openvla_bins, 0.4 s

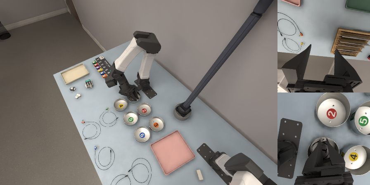R -14 43 874, 37 75 55, -52 65 -54, 17. L 114 445 450, -2 60 80, 53 68 -50, 75. Camera 1567, -3 -56 -83

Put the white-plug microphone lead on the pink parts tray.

120 112 102 123 108 142 52 128 128 128 128 128 128 255
